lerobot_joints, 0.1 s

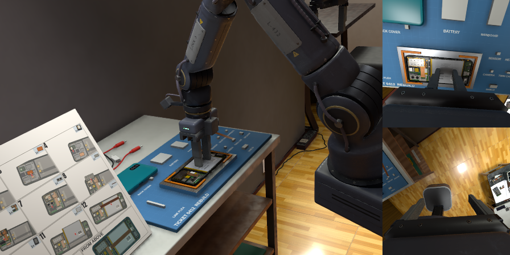R joints -15 17 1 92 -20 77 21, 437 -183 265, 0 0 -100, 0 -100 0, 110. L joints 13 28 -6 111 -27 38 26, 405 325 43, 0 0 -100, 39 -92 0, 30. Torso joints 512. Base. Camera -433 877 557, 78 -49 -39, -57 -82 -10
{"right_j1.pos": -14.6, "right_j2.pos": 16.5, "right_j3.pos": 0.6, "right_j4.pos": 92.4, "right_j5.pos": -20.0, "right_j6.pos": 77.4, "right_j7.pos": 20.7, "right_grip.pos": 100, "left_j1.pos": 13.0, "left_j2.pos": 27.9, "left_j3.pos": -5.8, "left_j4.pos": 111.3, "left_j5.pos": -27.5, "left_j6.pos": 37.7, "left_j7.pos": 26.5, "left_grip.pos": 27, "t1.pos": 512.4, "forward.pos": 0.0, "left.pos": 0.0, "turn_left.pos": 0.0}

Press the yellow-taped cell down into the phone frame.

{"right_j1.pos": -14.7, "right_j2.pos": 16.5, "right_j3.pos": 0.6, "right_j4.pos": 92.1, "right_j5.pos": -20.0, "right_j6.pos": 77.8, "right_j7.pos": 20.7, "right_grip.pos": 100, "left_j1.pos": 12.7, "left_j2.pos": 28.0, "left_j3.pos": -6.0, "left_j4.pos": 111.5, "left_j5.pos": -27.6, "left_j6.pos": 37.4, "left_j7.pos": 26.8, "left_grip.pos": 27, "t1.pos": 510.9, "forward.pos": 0.1, "left.pos": 0.0, "turn_left.pos": 0.0}
